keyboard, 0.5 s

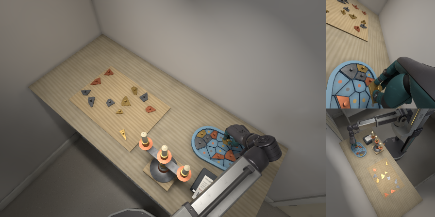R 299 822 296, 0 100 0, -36 0 93, 9, tips 15 36 122, 24 61 123, 7 58 123, -8 30 72, -18 31 65. Base. Camera 971, 1 87 49, 100 -1 0

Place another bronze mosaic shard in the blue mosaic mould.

> d1 f77 s8 q1 x9 thumb 1 1 0
